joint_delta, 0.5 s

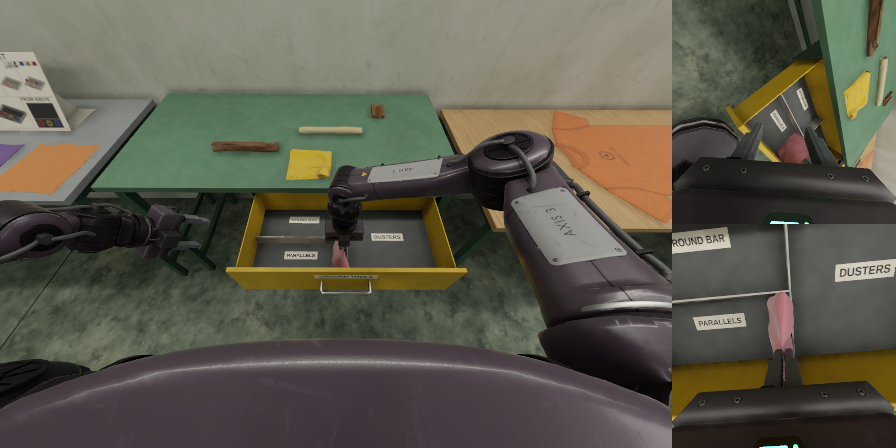R joints 86 8 -119 78 -60 1 -19, 478 -22 838, 0 0 -100, 0 -100 0, 3. L joints 30 105 -54 121 -29 8 -13, 435 363 989, 47 -33 -82, 66 -48 57, 60. Torso joints 794. Base. Head 0 56. Camera 126 3 1493, 56 0 -83, 0 -100 0

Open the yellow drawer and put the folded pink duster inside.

R494549483518523489469497 L500500500500500500500500 B500500500
